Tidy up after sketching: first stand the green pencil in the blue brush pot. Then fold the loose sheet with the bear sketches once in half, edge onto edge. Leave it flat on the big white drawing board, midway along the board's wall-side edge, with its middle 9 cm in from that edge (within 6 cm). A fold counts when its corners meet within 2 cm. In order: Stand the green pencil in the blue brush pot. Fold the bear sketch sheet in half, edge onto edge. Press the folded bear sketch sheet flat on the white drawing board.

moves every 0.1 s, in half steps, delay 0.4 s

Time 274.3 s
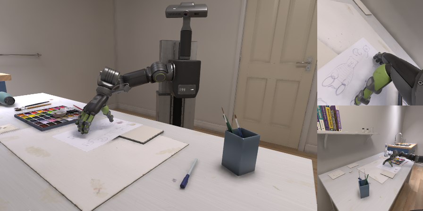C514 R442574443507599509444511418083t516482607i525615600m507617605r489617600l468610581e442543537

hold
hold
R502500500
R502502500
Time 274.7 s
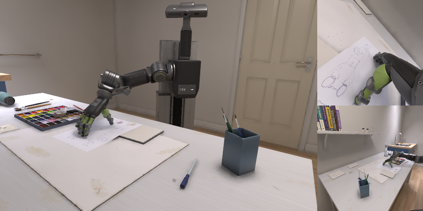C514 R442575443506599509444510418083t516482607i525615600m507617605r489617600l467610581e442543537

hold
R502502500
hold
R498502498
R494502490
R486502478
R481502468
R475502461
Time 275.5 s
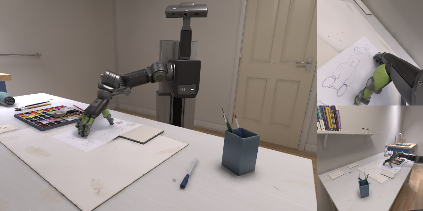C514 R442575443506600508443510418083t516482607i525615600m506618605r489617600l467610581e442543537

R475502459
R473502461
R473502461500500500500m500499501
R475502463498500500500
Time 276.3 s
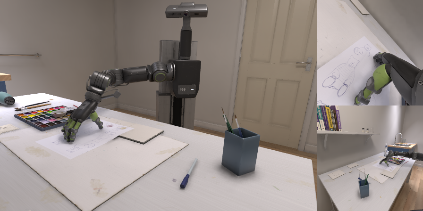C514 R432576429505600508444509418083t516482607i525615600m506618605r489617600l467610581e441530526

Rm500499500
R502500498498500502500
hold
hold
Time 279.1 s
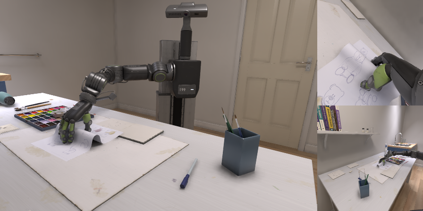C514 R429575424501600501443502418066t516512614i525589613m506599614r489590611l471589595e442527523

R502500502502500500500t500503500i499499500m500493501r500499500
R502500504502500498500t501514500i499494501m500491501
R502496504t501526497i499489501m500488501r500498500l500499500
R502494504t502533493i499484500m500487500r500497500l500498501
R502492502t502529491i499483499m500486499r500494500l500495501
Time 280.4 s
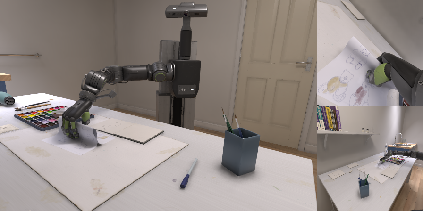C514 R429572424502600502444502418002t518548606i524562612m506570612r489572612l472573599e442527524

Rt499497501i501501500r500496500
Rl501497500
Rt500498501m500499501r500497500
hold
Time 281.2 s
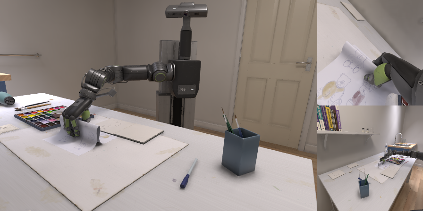C514 R429571424502600502443502418012t517535612i525561612m506567614r489561612l472563599e442527524

R502496502t500505499i500501500m500497500r500499500
R502494502i500501500
R502492500r500499500l500499500
R500494500t500503500i500501501m500498500r500498500l500499500
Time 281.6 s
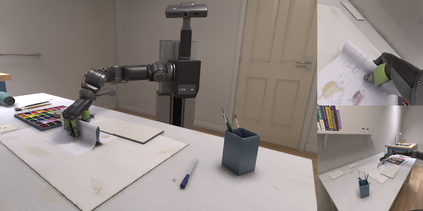C514 R429571424502600502443502418011t517535613i524560612m506565614r489558611l472561599e442527524

R500494500l500498500
R502494502r500498500
R502494502
R502494502t500501500m500499500l500499500
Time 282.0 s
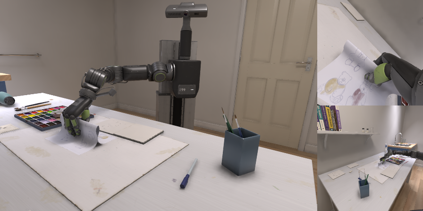C514 R429570424502600502443502418005t517539612i524557611m506563614r489558611l472559599e442527524

R502494500i500499500r500499500
R502494500
R502494502t500502500m500499500r500499500l500499500
R500494502i500498500m500498500r500498500
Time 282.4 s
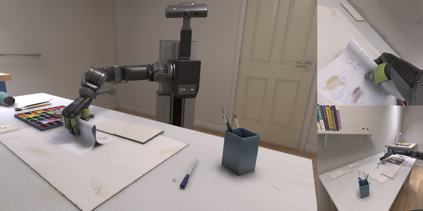C514 R429570424502600502443502418003t517541612i524559612m506561614r489556611l472557599e442527524

R500494502t500503499l500498500
R502494500i500498499r500498500
R502494500m500499499
R502494500
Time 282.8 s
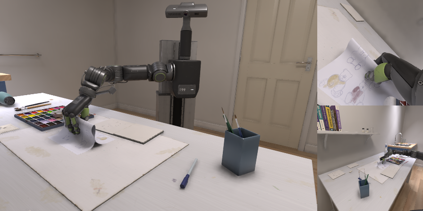C514 R429569424502600502443502418001t517542613i524558612m506560614r489555611l472556599e442527524

hold
Ri500498500
hold
hold
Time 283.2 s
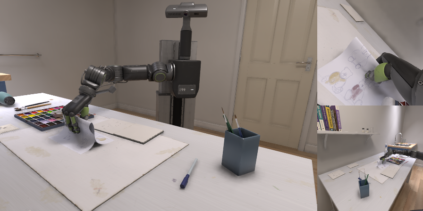C514 R429568424502600502443502418000t517543612i524558611m506558614r489554612l472555599e442526524

Rt500502500
Rr500499500
hold
Rm500499500
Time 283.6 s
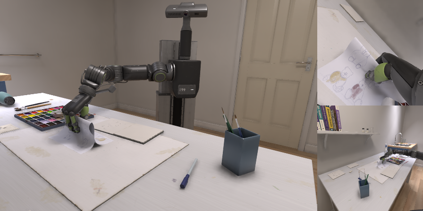C514 R429568424502600502443502418000t517543612i525558612m506558613r489553611l472555598e442526524

Rl500499500
hold
R502488500t500503499
R500470498i500498499
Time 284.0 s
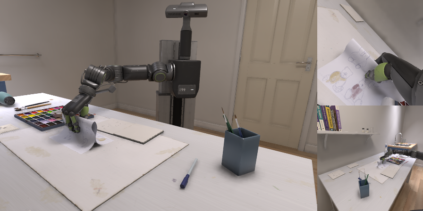C514 R429568424502600502443502418000t516543613i525557611m506558613r489553612l472555598e442526524

R498448496
R496432494
R494428488498500502500
R490436478494502506500
R489456466486502512500
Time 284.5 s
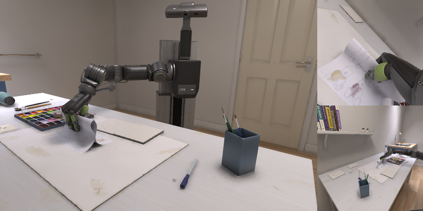C514 R429564424502600502443502418000t516543613i525557611m506557614r489553612l472554598e442525523

R487478456478502518500
R485494452472502521500
R485502450470504521500
R485504446468504521500
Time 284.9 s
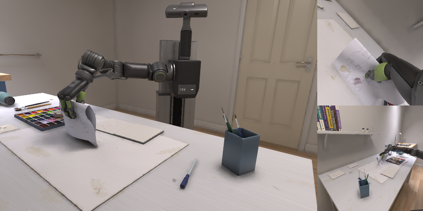C514 R427551420499600499443499418000t516543612i525557611m506558614r489553612l472554598e443518519

R483506444467502523500
R483508446467502523500
R485510448467504523500
R491518458474502519500
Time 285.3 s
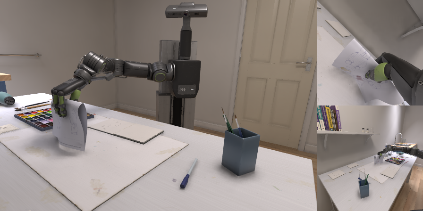C514 R423550409485597480443475422000t516543612i525557611m506558614r489553612l472554598e444517517

R499530472480500514500
R504542490488500508500
R510546506494500504500
R514546518
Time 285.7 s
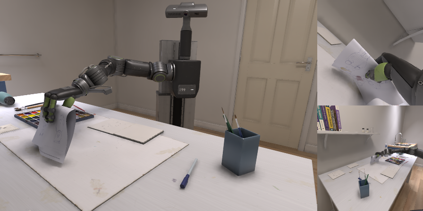C514 R419551398469587461447450431000t516543612i525557611m506558614r489553612l472554598e447515511

R517540524
R519532524
R519524522
R522520520e500484506
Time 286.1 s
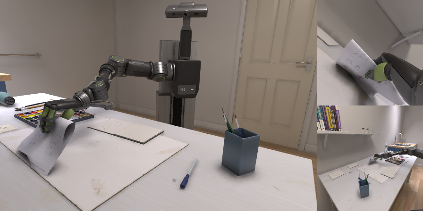C514 R420560396465582455450443435000t516543612i525557611m506558614r489553612l472554598e448517510

R518514518e508462494
R512508516e514450490
R504506514e512464492
Re506484496
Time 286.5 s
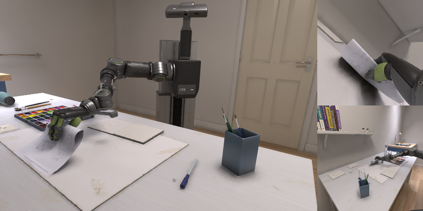C514 R423567400465582455450443435000t516543612i525557611m506558614r489553612l472554598e446518512

hold
hold
R502498502
Rt500501500i500499500l500501500
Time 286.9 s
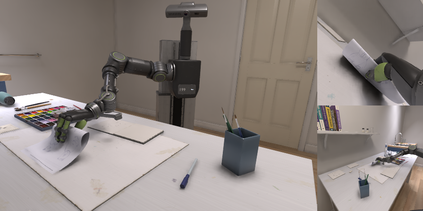C514 R425569403465582454450443435000t516543612i525557611m506558614r489553612l472554598e448511511

R502496502t500493502i500507502m501508502r500509502l499509501
R502494502t500479502i500521503m501517502r500526502l499524500
R502494502t500473501i500528501m500526501r500533500l499531498
R500494500t500476499r500527498l500524498
Rt500484499i500514499r500516498l500516497
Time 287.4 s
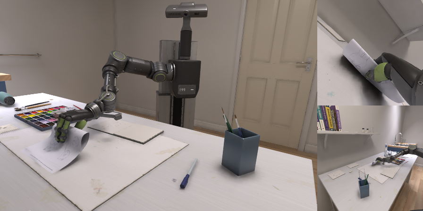C514 R425569403465582455450443435000t516543613i525557611m506558614r489553612l472554598e448511511

Rm500508499l501508498
R502498502r500502499l500505498
hold
Rl500502499
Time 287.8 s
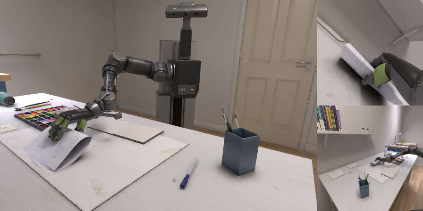C514 R425568403465582455450443435047t516518614i525581614m506582615r489584612l471580598e448511511

hold
hold
R510496514504500498500t500501500
R519494526506500494500
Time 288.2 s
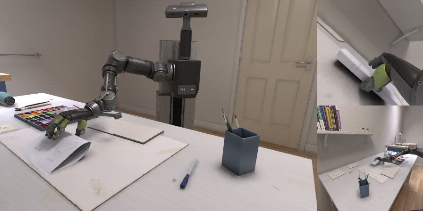C514 R425568403465582455450443435058t516512614i525586613m506588614r489588611l471586596e448511511

R531494539510500492500e491482528
R537494545512500490500e504454522
R539488549514500490500e520426514
R535486549516500488500e534412509
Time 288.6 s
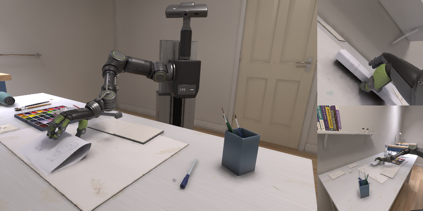C514 R427568406467584457449445434058t516512614i525586613m506588614r489588611l472587595e447511514

R525484541522500484500e548412499
R517482528528500481500e562414489
R514478520530500479500e574420482
R514474514528502479500
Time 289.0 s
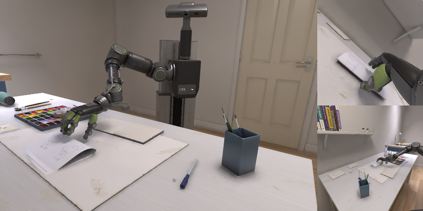C514 R435567415473590464446455429058t516512614i525586613m506588614r489588611l472587595e450498518

R512470512526502479500
R514474512526500479500
R512480510522500482500
R510488510518500486500
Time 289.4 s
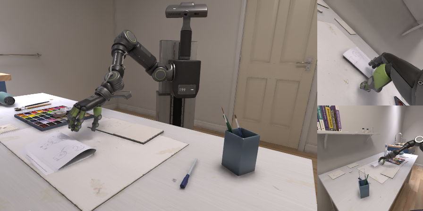C514 R437563420486598483441478422058t516513614i525586613m506588614r489588611l472587595e463483515

hold
hold
hold
R486502500502500498500t500497500i500504499m500503500r500503500l500502499e500504494
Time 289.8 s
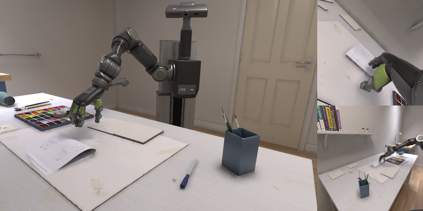C514 R440559422499600498439498421058t516513614i525586613m506588614r489588611l472587595e461483517

R468506499504500496500t500492500i500509498m500508500r500507500l500506498e496510490
R450510497506500496500t500486500i500514497m500512500r500510500l499510496
R440510495506498496500t500483497i500515495m500517497r500516496l498513493
R434512495506498496500t500482494i500518492m500516494r500518492l497514491
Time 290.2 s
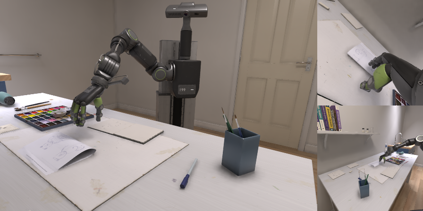C514 R439559423500600500439500421059t516512614i525586613m506588614r489588611l472588595e461484516

R436512495506500496500t500483494i500518491m500514493r500517491l497514489
R450508497504500496500t500487495i500515491m500509494
R466504497502500498500i500511493m500508495r500507495
R482500500i500506495
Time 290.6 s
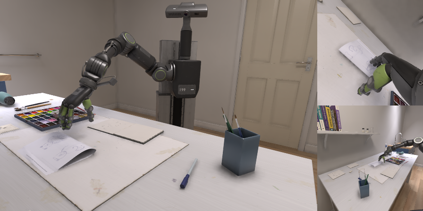C514 R427561422503600505440506420083t516496612i525599610m507605612r489604608l470601589e456491514

hold
R502498502
Ri500500499
hold
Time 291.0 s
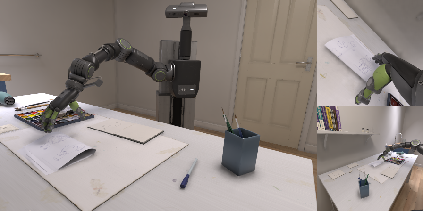C514 R419563421505600507440509420083t516483607i525614602m507616605r489616601l468610581e454496512

hold
hold
hold
R504496500
hold
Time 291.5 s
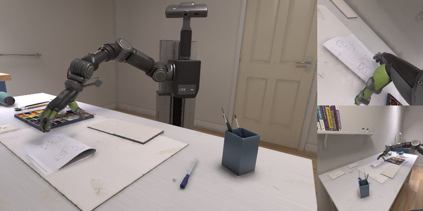C514 R419563421505600507440509420083t516483607i525615600m507617605r489617600l468610581e454496512

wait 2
R518510486
R537522469
R547534459
R543538463500502500500
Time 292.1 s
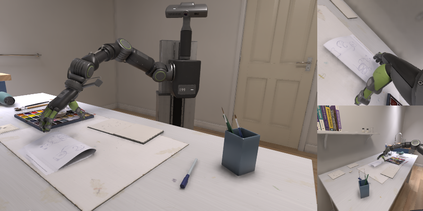C514 R420563421505600507440509420083t516483607i525615600m507617605r489617600l468610581e454496512

R531538475
R516534486
R508526494
R506520498
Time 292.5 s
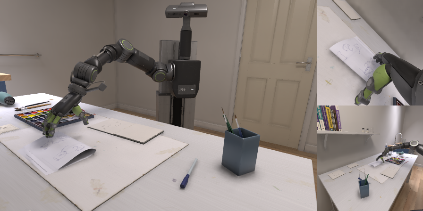C514 R426568415505600507440509421083t516483607i525615600m507617605r489617600l468610581e458498504

R504510500
R504502504
R508500512e492496512
R516500522
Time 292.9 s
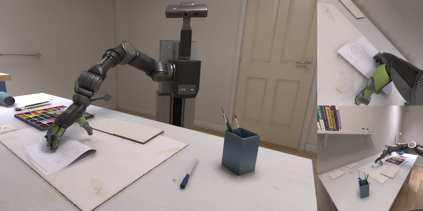C514 R429575412505600507439509421083t516483607i525615600m507617605r489617600l468610581e460500501

R523500533
R529498539
R529498537m500498501
R523498531
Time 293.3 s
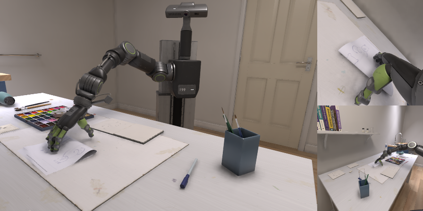C514 R430576413505600507439508421083t516483607i525615600m507618604r489617600l468610581e459499503

R512500518m500498501
R504498506
R502488500502500498500
R502476500504500496500m500498501
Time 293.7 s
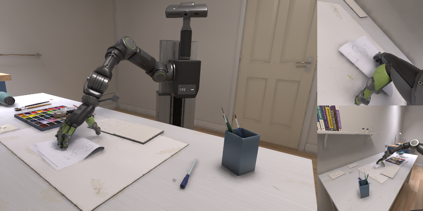C514 R436576420505600506439508421083t516483607i525615600m507618604r489617600l468610581e460492507

R498464494504500496500m500500501
R492460486504500496500m500501500
R481474468504500498500
R471496453504500498500
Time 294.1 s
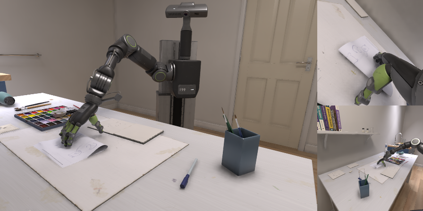C514 R436575421506600507439509421083t516483607i525615600m507616605r489617600l468610581e460491508

R465510445504500498500
R465510447502500498500
R473506457
R481504470500500500500
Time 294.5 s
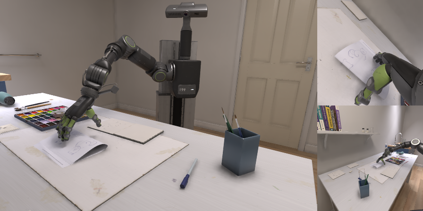C514 R434569417508599511440513421083t516483607i525615600m507617605r489617600l468610581e459496504

hold
hold
R500496502498500500500
R500496502
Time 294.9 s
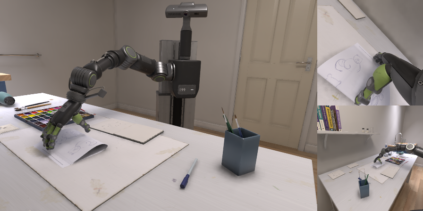C514 R427571407510599513440516422083t516483607i525615600m507617605r489617600l468610581e464509493

hold
hold
hold
hold
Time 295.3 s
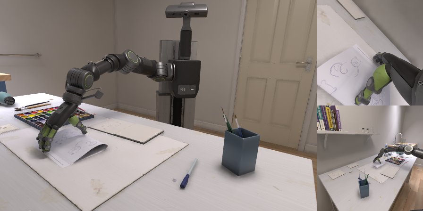C514 R426571406510599513440516422083t516483607i525615600m507617605r489617600l468610581e464510493

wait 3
R500502504
R500506502502500500500
R500510502
R502512500
R502510502498500502500
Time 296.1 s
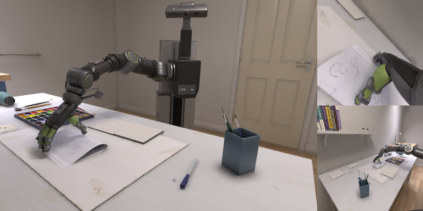C514 R426571405510599513440516422083t516483607i525615600m507617605r489617600l468610581e464510493

R502508502494500504500
hold
hold
hold
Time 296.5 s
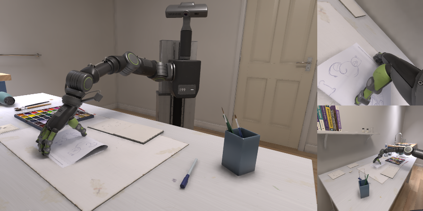C514 R426574405510599513440516422083t516483607i525615600m507617605r489617600l468610581e465512492

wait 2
Rt501506503
hold
Rt502512505
Rt501510504
hold
